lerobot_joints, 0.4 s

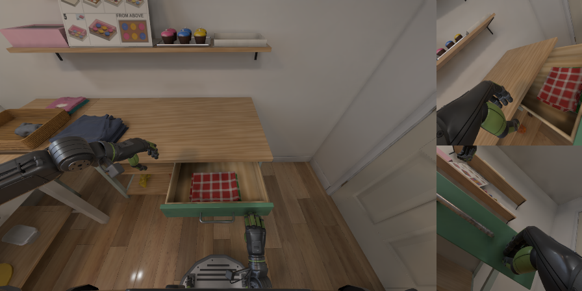R joints -23 16 -39 82 -135 -63 142, 319 -123 761, 92 1 -40, 40 0 92, 2, tips 15 37 125, 21 53 124, 4 55 124, -12 57 122, -28 59 109. L joints 54 81 -61 128 64 -44 24, 431 255 1006, 16 -8 -98, -86 48 -18, 38, tips 15 -20 124, 21 -73 126, 5 -74 125, -13 -73 122, -28 -75 109. Torso joints 462. Base. Head 0 46. Camera 97 2 1432, 70 0 -72, 0 -100 0
{"right_j1.pos": -22.7, "right_j2.pos": 16.3, "right_j3.pos": -38.5, "right_j4.pos": 82.1, "right_j5.pos": -135.5, "right_j6.pos": -63.2, "right_j7.pos": 142.3, "right_grip.pos": 2, "right_thumb_x.pos": 15.2, "right_thumb_y.pos": 37.3, "right_thumb_z.pos": 124.7, "right_index_x.pos": 21.0, "right_index_y.pos": 53.3, "right_index_z.pos": 124.1, "right_middle_x.pos": 4.3, "right_middle_y.pos": 54.8, "right_middle_z.pos": 124.3, "right_ring_x.pos": -12.4, "right_ring_y.pos": 56.9, "right_ring_z.pos": 121.7, "right_little_x.pos": -27.6, "right_little_y.pos": 59.1, "right_little_z.pos": 109.3, "left_j1.pos": 54.4, "left_j2.pos": 80.7, "left_j3.pos": -60.6, "left_j4.pos": 127.9, "left_j5.pos": 64.1, "left_j6.pos": -44.3, "left_j7.pos": 24.4, "left_grip.pos": 40, "left_thumb_x.pos": 15.0, "left_thumb_y.pos": -20.4, "left_thumb_z.pos": 124.2, "left_index_x.pos": 20.9, "left_index_y.pos": -73.2, "left_index_z.pos": 125.6, "left_middle_x.pos": 4.5, "left_middle_y.pos": -73.6, "left_middle_z.pos": 124.8, "left_ring_x.pos": -12.6, "left_ring_y.pos": -73.5, "left_ring_z.pos": 121.7, "left_little_x.pos": -27.8, "left_little_y.pos": -75.3, "left_little_z.pos": 109.0, "t1.pos": 461.5, "forward.pos": 0.0, "left.pos": 0.0, "turn_left.pos": 0.0, "pan.pos": 0.1, "tilt.pos": 45.8}

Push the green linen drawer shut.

{"right_j1.pos": -16.7, "right_j2.pos": 14.3, "right_j3.pos": -36.4, "right_j4.pos": 79.2, "right_j5.pos": -134.4, "right_j6.pos": -58.2, "right_j7.pos": 143.0, "right_grip.pos": 11, "right_thumb_x.pos": 15.3, "right_thumb_y.pos": 37.4, "right_thumb_z.pos": 124.6, "right_index_x.pos": 22.0, "right_index_y.pos": 64.7, "right_index_z.pos": 127.1, "right_middle_x.pos": 4.0, "right_middle_y.pos": 61.9, "right_middle_z.pos": 127.3, "right_ring_x.pos": -12.4, "right_ring_y.pos": 57.4, "right_ring_z.pos": 121.7, "right_little_x.pos": -27.7, "right_little_y.pos": 58.4, "right_little_z.pos": 109.3, "left_j1.pos": 54.4, "left_j2.pos": 80.6, "left_j3.pos": -60.5, "left_j4.pos": 127.8, "left_j5.pos": 64.2, "left_j6.pos": -44.3, "left_j7.pos": 24.4, "left_grip.pos": 40, "left_thumb_x.pos": 14.8, "left_thumb_y.pos": -20.3, "left_thumb_z.pos": 124.6, "left_index_x.pos": 20.9, "left_index_y.pos": -73.4, "left_index_z.pos": 125.2, "left_middle_x.pos": 4.6, "left_middle_y.pos": -72.8, "left_middle_z.pos": 125.4, "left_ring_x.pos": -12.7, "left_ring_y.pos": -73.4, "left_ring_z.pos": 121.5, "left_little_x.pos": -27.7, "left_little_y.pos": -75.4, "left_little_z.pos": 109.0, "t1.pos": 461.4, "forward.pos": 0.1, "left.pos": 0.0, "turn_left.pos": 0.0, "pan.pos": 0.1, "tilt.pos": 45.8}
